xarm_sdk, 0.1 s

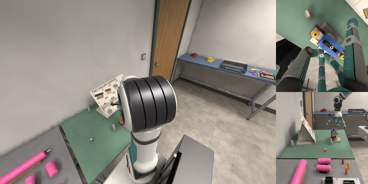R 352 -209 159, 6 -5 -100, -33 -95 3, 7, tips 0 -11 146, 99 -32 141, 6 9 145, -7 9 146, -89 -29 145. Base. Camera -8 117 771, 47 -63 -63, -80 -60 0
arm.set_servo_cartesian([351.5, -209.2, 158.9, 178.2, -4.1, -18.8])
arm.set_gripper_position(37)
arm.move_thumb(0.0, -11.4, 145.5)
arm.move_index(98.8, -31.9, 140.8)
arm.move_middle(6.5, 9.0, 145.4)
arm.move_ring(-7.4, 9.2, 146.3)
arm.move_little(-89.4, -29.2, 145.4)
base.move(0.0, 0.0, 0.0)

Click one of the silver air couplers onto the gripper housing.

arm.set_servo_cartesian([334.3, -221.1, 143.4, 179.5, -0.2, -21.4])
arm.set_gripper_position(0)
arm.move_thumb(0.0, 7.4, 132.7)
arm.move_index(100.2, -32.2, 140.2)
arm.move_middle(-3.6, -4.5, 134.0)
arm.move_ring(3.7, -6.7, 134.3)
arm.move_little(-90.0, -29.1, 144.6)
